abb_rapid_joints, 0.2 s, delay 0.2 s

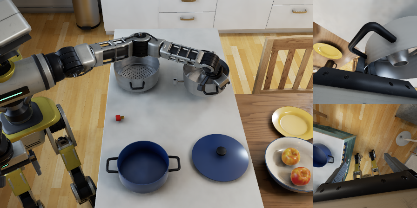R joints 116 27 -89 98 -66 98 -107, 397 -72 296, 0 0 -100, 0 -100 0, 110. L joints -32 79 39 64 53 -79 -121, 263 785 108, -5 47 -88, -100 1 5, 5. Torso joints 402. Base. Camera 976 14 1083, -58 36 -73, 53 85 0
T_ROB_R: MoveAbsJ [115.5,27.0,-89.4,98.2,-65.5,98.4,-106.7], vmax, fine, tool0;
T_ROB_R: g_MoveTo 110.0;
T_ROB_L: MoveAbsJ [-31.9,78.7,38.8,64.5,53.2,-79.0,-121.2], vmax, fine, tool0;
T_ROB_L: g_MoveTo 5.3;
Set_torso [402.2];
Set_base [0.0,0.0,0.0];

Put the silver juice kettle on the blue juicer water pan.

T_ROB_R: MoveAbsJ [115.5,27.1,-89.4,98.4,-65.6,98.3,-106.7], vmax, fine, tool0;
T_ROB_L: MoveAbsJ [-31.5,78.1,45.8,67.4,49.6,-86.2,-123.6], vmax, fine, tool0;
T_ROB_L: g_MoveTo 0.1;
Set_base [-0.1,0.0,0.0];
